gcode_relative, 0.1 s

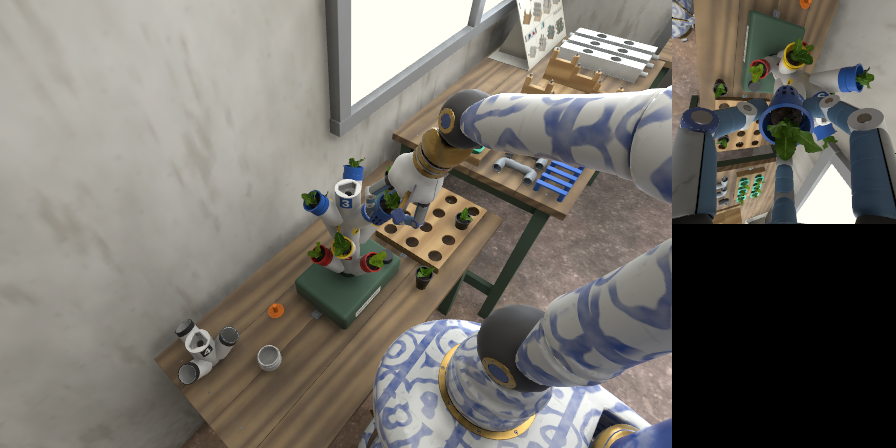R 354 -111 454, 39 1 -92, 89 -26 37, 39, tips 0 -26 146, 24 14 146, -24 15 146. Base. Camera 104 306 980, 44 -47 -77, -75 -66 -3

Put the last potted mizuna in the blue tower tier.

G91 G1 X5.5 Y-10.0 Z-2.1 A-0.1 B-0.8 C-0.2 S24.0
